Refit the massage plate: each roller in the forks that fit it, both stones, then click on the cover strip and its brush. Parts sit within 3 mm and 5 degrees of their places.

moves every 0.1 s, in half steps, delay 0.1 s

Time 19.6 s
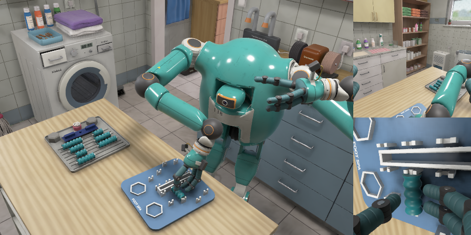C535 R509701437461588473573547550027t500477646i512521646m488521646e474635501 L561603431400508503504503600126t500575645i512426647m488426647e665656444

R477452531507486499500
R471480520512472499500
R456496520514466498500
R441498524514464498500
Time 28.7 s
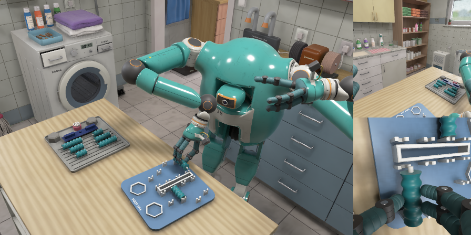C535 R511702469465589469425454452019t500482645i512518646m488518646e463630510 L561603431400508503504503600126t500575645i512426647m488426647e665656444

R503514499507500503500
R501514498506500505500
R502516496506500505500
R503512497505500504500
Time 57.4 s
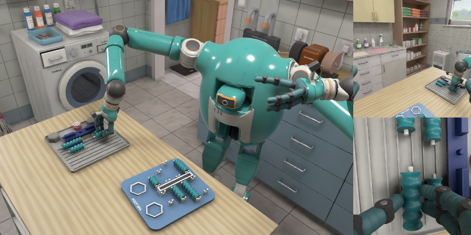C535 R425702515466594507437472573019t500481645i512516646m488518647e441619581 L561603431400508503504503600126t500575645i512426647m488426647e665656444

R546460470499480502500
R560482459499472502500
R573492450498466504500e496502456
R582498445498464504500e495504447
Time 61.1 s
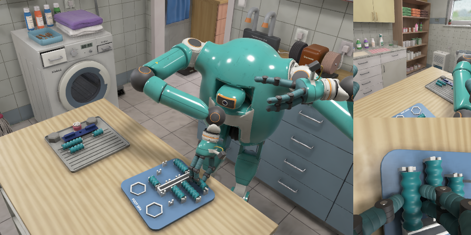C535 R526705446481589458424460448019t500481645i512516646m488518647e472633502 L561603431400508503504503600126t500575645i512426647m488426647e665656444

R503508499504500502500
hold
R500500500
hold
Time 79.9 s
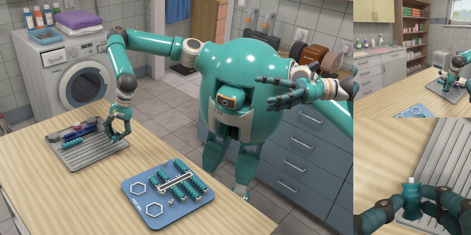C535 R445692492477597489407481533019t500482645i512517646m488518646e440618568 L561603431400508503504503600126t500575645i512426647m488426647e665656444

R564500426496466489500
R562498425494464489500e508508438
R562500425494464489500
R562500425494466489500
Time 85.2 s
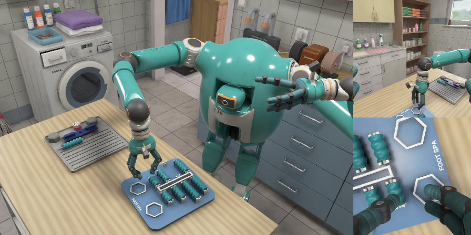C535 R474693444507599487404503471029t500477646i512522646m488523647e453627522 L561603431400508503504503600126t500575645i512426647m488426647e665656444

R419500558507534508500e472480551
R421500559507536508500
R421498559507536510500
R419500558508536510500
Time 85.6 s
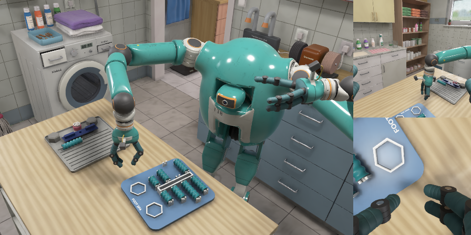C535 R454692458497600492400497501029t500477646i512522646m488523647e446623536 L561603431400507503504503600126t500575645i512426647m488426647e665656444

R420500556509536509500
R419500558507536508500
R421502559507534508500
R421502559507534508500
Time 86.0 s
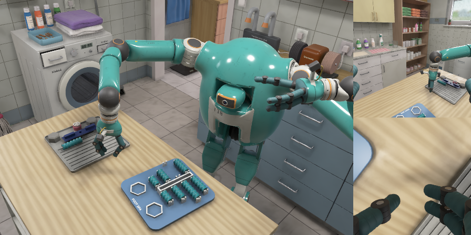C535 R439692470491600499403491524029t500477646i512522646m488523647e443622543 L561603431400508503504503600126t500575645i512426647m488426647e665656444

R420500556507536508500
R420500556507536510500
R420500556508534510500
R422500557507534508500e496494518
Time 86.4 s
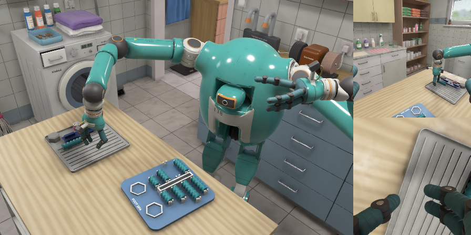C535 R419692484485598509416482551029t500477646i512522646m488523647e441622552 L561603431400508503504503600126t500575645i512426647m488426647e665656444

R421500559507536508500e498494514
R429500551507536508500
R446502537507534510500
R455520532506526507500
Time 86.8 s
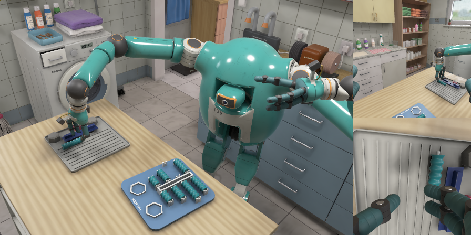C535 R405692495483597517431476568029t500477646i512522646m488523647e441621554 L561603432400508503504504600126t500575645i512426647m488426647e665656444

R453540536503514503500
R458548534
R475544522
R490530508
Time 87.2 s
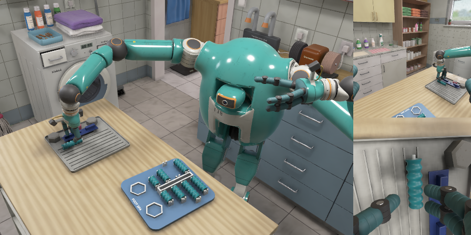C535 R396702503483596521438473574029t500477646i512522646m488523647e440626554 L561603431400508503504503600126t500575645i512426647m488426647e665656444

R497514501
hold
R500500500
hold
R497504501
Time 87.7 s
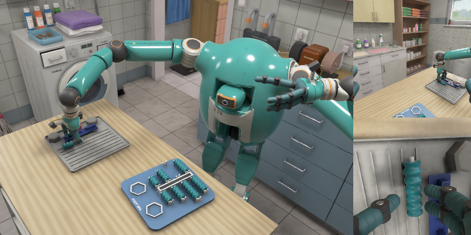C535 R395703503482596521438473574029t500477646i512522646m488523647e440627554 L561603431400508503504503600126t500575645i512426647m488426647e665656444

R495510502
R494516504
R496518505502498501500
R496520505
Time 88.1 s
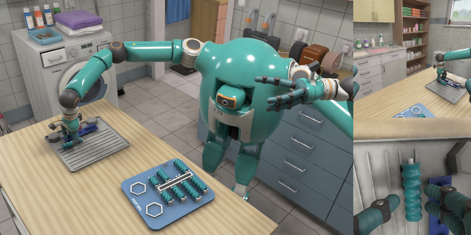C535 R394706504482596521438472573029t500477646i512522646m488523647e440628553 L561603431400508503504503600126t500575645i512426647m488426647e665656444

R496520505500500500500
R497514503
hold
R500500500
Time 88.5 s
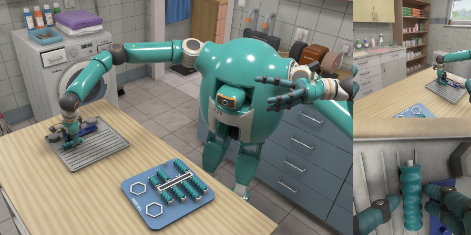C535 R393709504482596521437472573029t500477646i512522646m488523647e440630553 L561603431400508503504503600126t500575645i512426647m488426647e665656444

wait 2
Rt500505500i500496500m500494500
hold
Rt500505500i500496500
Ri500496500m500494500
Rt500500499i500495500m500499499
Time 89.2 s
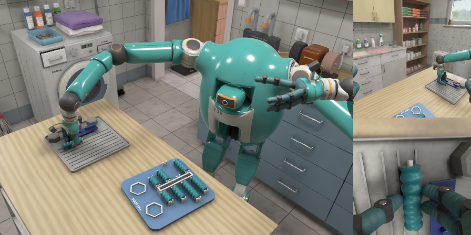C535 R393709504482596521437472573022t500480646i512519646m488519647e440630553 L561603431400508503504503600126t500575645i512426647m488426647e665656444

Rt500504498i500498499m500496498
Rt500511496i500495498m500492497
Rt500517494i500491496m500488496
R500492500t500517494i500489496m500487496
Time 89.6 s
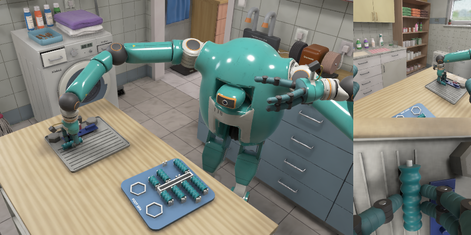C535 R393709504482596521438472573020t500481645i512518646m488517647e440630553 L561603431400508503504503600126t500575645i512426647m488426647e665656444

R500476500
R505454498i500489496
R513432495m500487495
R526434492500504500500
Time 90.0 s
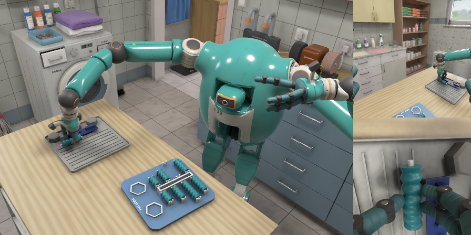C535 R394704504482596521438472573017t500482645i512518646m488517647e440627554 L561603431400508503504503600126t500575645i512426647m488426647e665656444

R539450487498514499500
R548472482496522498500
R550486481494530499500
R558496478494536499500
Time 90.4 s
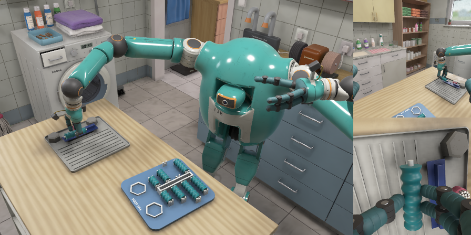C535 R402693501484597521444474579017t500482645i512517646m488517647e440622556 L561603431400508503504503600126t500575645i512426647m488426647e665656444

R569498474495538498500e503490493
R577500471494536499500
R579500470494536499500
R577500471492536499500
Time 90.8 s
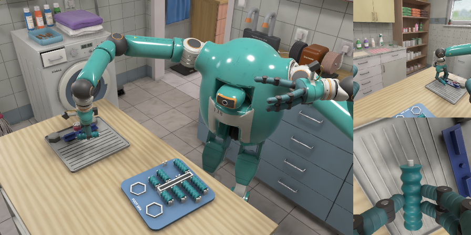C535 R416692495490598519468478592017t500482645i512517646m488517647e441620555 L561604431400508503504503600126t500575645i512426647m488426647e665656444

R578500469492538499500
R578500469493538497500
R579500470493536497500
R577500471494536499500
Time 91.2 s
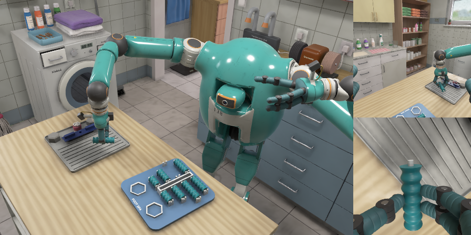C535 R434693489496599515494484599017t500482645i512517646m488517647e441620553 L561603431400508503504503600126t500575645i512426647m488426647e665656444

R577500471494536499500
R577500471492538499500e506492481
R577500471492538499500
R579500472494536499500
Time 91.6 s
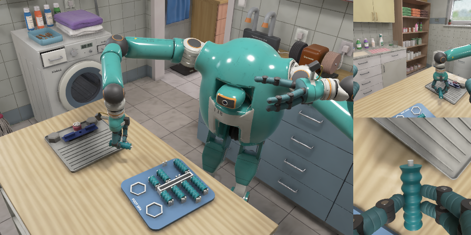C535 R451692482500599511521490597017t500482645i512517646m488517647e442620549 L561603431400508503504503600126t500575645i512426647m488426647e665656444

R579502472495536498500
R578500469492538499500
R577500471492538499500
R579500472492536499500
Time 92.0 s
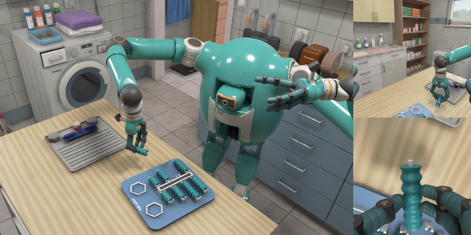C535 R468693475503600505547494588017t500482645i512517646m488517647e444620542 L561604431400508503504503600126t500575645i512426647m488426647e665656444

R579500470492536499500
R578500469492538499500
R577500471492538499500e522494455
R568504476494534499500
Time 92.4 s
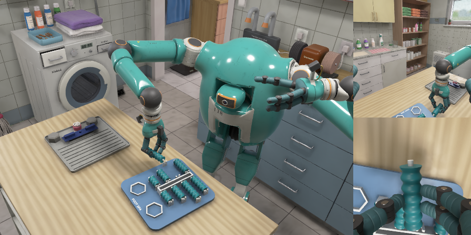C535 R485693468505600498569498572017t500482645i512517646m488517647e447620534 L561603431400508503504503600126t500575645i512426647m488426647e665656444

R553510480495528498500
R534520487496518498500
R519532493498508499500
R508530497
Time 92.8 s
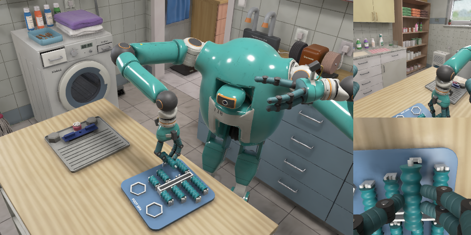C535 R497695464505600493583500556017t500482645i512517646m488517647e451621527 L561603431400508503504503600126t500575645i512426647m488426647e665656444

hold
R500502500
hold
hold
R503506499500498500500
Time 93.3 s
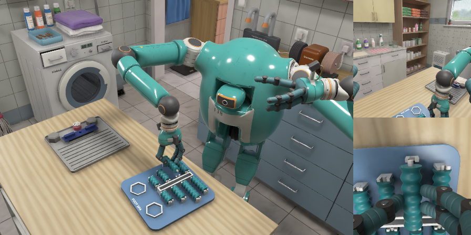C535 R498699463505600493583500556017t500482645i512517646m488517647e452623525 L561603431400508503504503600126t500575645i512426647m488426647e665656444

R504512500499496497500
R503512503
R498510505500500500500
R498510504501500503500
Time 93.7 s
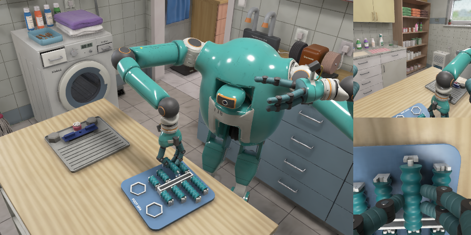C535 R499700463506600492582499557017t500482645i512517646m488517647e451624526 L561603431400508503504503600126t500575645i512426647m488426647e665656444

R500512500503500503500
R501514498505500502500
R501516498505500502500
R501514498505500504500
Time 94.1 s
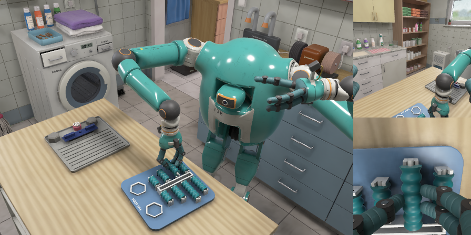C535 R499703464504600495582500557017t500482645i512517646m488517647e452625524 L561603431400508503504503600126t500575645i512426647m488426647e665656444

R503514497505500504500
hold
R501502498502500501500
hold
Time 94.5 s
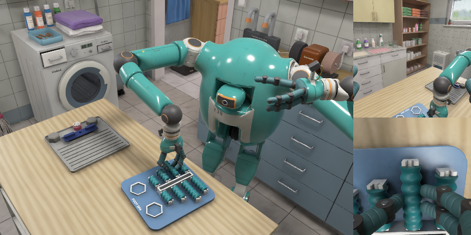C535 R499706463502600498582500557017t500482645i512517646m488517647e454626521 L561603431400508503504503600126t500575645i512426647m488426647e665656444

hold
Rt500511496i500491497m500490497
Rt500504499i500497499m500497499
Rt500499500i500501500m500501500
Rt500498500i500502500m500502500
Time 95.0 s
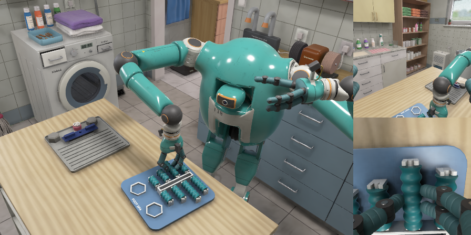C535 R499706463502600498582500557019t500481646i512518646m488517647e454626521 L561603431400508503504503600126t500575645i512426647m488426647e665656444

Rt500497500i500503500m500503500
hold
Ri500502500
Ri500501500m500502500
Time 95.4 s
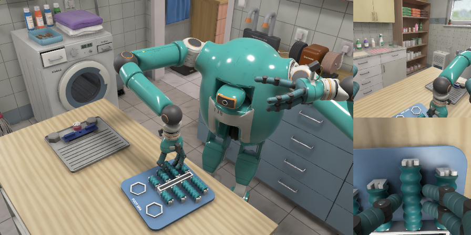C535 R499706463502600498582500557024t500479646i512520646m488520647e454626521 L561603431400508503504503600126t500575645i512426647m488426647e665656444

R500498500
R499480502
R493458506
R478442521t500499500
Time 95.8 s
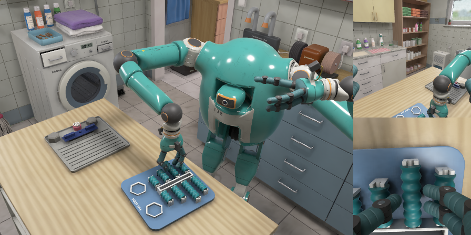C535 R499703464502600498582500557026t500478646i512521646m488522647e454626521 L561603431400508503504503600126t500575645i512426647m488426647e665656444

R457438537502498501500
R435458556505494504500
R424482567507490508500e469476569
R418498570509490509500e471482575
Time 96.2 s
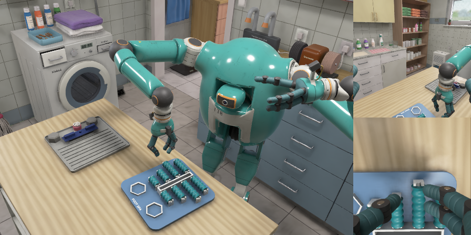C535 R488692473500600500580500560027t500477646i512521646m488522647e449619532 L561603431400508503504503600126t500575645i512426647m488426647e665656444

R417500572508492506500e473488580
R417500572506492505500e478490582
R417502572508492506500
R417498572507492508500
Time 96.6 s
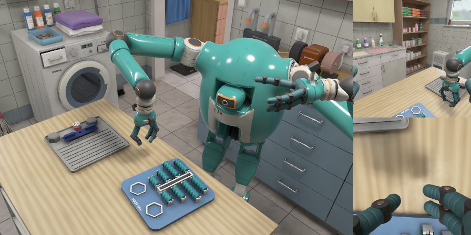C535 R470692489495600505576501565027t500477646i512521646m488522647e443616549 L561603431400508503504503600126t500575645i512426647m488426647e665656444

R419502573507492508500
R417500572506492505500
R417500572506492505500
R418500570506494507500
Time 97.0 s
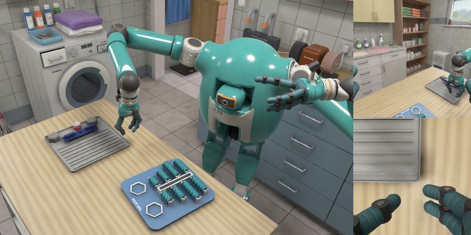C535 R449692507489599510571501570027t500477646i512521646m488522647e441614572 L561603431400508503504503600126t500575645i512426647m488426647e665656444

R418500570506494507500
R418500570507492508500
R418500570508492506500
R417502572506492505500
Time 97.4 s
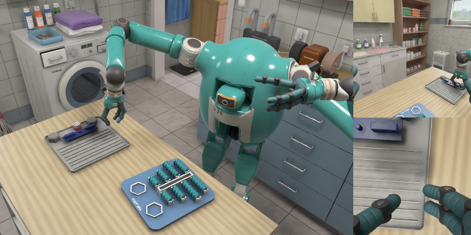C535 R434692521484598514568501574027t500477646i512521646m488522647e443613583 L561603431400508503504503600126t500575645i512426647m488426647e665656444

R418502570506492507500
R418500570506492507500
R420504569506492507500
R431524561506492507500
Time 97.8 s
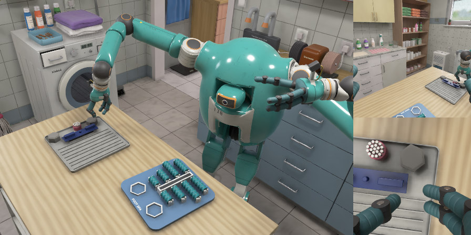C535 R413693539478596517563500578027t500477646i512521646m488522647e447611596 L561603431400508503504503600126t500575645i512426647m488426647e665656444

R444546547505494504500
R468552527
R489542510501500503500
R499524502
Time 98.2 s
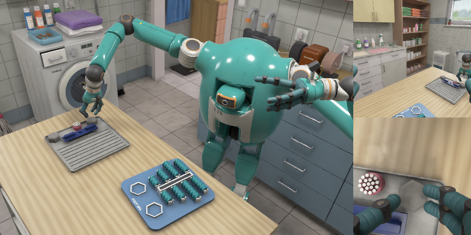C535 R405701546476595519561500580027t500477646i512521646m488522647e447612597 L561603431400508503504503600126t500575645i512426647m488426647e665656444

R501508498
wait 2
R501502498t500492500i500509501m500508500
R501504498t500488500i500513501m500512500
R502504501t500489500i500512500
